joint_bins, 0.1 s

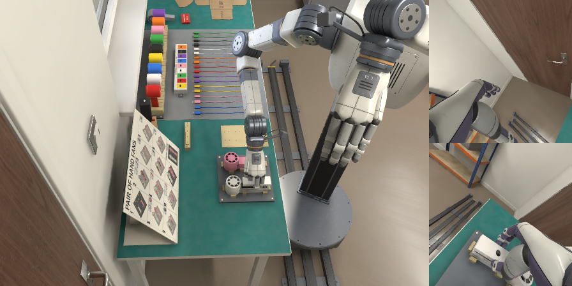R joints -27 43 -18 114 22 -34 8, 325 -247 74, 2 1 -100, 89 45 2, 28, tips 15 25 124, 24 69 125, 7 69 125, -10 42 56, -22 42 51. L joints 126 -3 -82 49 -95 95 -128, 597 -68 773, 0 0 -100, -100 0 0, 96, tips 15 12 123, 21 -106 124, 4 -106 125, -13 -107 122, -28 -104 102. Torso joints 875. Base. Camera 1110 -102 1342, -55 -23 -80, -41 91 2

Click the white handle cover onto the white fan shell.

130 129 126 124 131 131 127 36 128 128 128 128 128 128 128 128 128 128 128 128 128 128 128 128 128 128 128 128 128 128 255 128 128 128 128 128 128 128 128 128 128 128 128 128 128 128 128 128 128 128
